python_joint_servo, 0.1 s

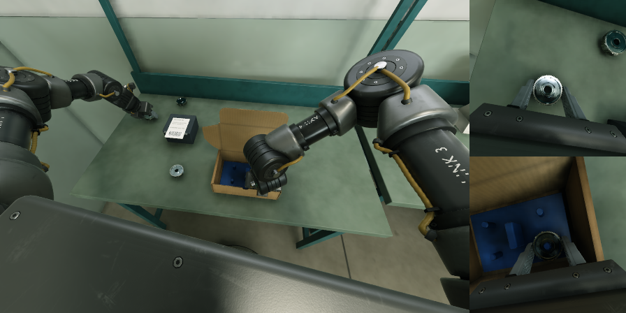R joints 95 -9 -122 117 -69 -28 30, 408 -13 26, 35 3 -94, 10 -100 1, 54. L joints 86 53 -121 60 -32 4 -67, 662 579 17, 47 5 -88, 11 -99 0, 54. Torso joints 783. Base. Camera 120 17 607, 55 13 -82, 23 -97 0
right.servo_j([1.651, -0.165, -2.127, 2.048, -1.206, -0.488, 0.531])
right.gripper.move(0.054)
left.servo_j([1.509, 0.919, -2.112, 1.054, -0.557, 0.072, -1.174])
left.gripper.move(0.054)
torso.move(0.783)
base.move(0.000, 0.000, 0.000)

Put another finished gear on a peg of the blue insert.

right.servo_j([1.650, -0.166, -2.126, 2.048, -1.207, -0.487, 0.532])
right.gripper.move(0.064)
left.servo_j([1.524, 0.925, -2.113, 1.066, -0.570, 0.070, -1.175])
left.gripper.move(0.044)
